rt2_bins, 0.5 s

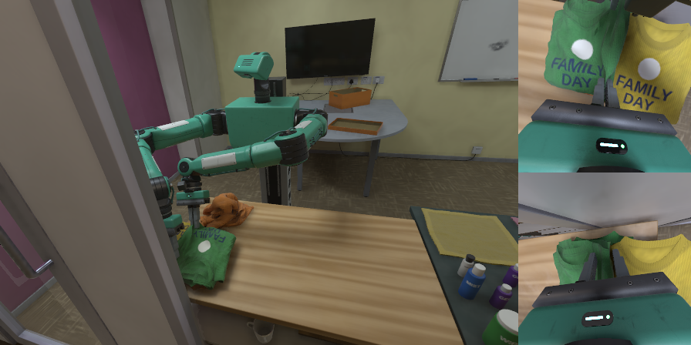R 758 -123 897, 30 19 -94, 6 -98 -18, 31. L 612 -120 892, 49 17 -86, 8 -99 -14, 4. Base. Camera 1186 332 1458, -83 -28 -48, -28 96 -7

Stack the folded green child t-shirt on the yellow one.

0 119 119 163 129 132 117 169 128 128 128 128 128 128 255 128 128 128
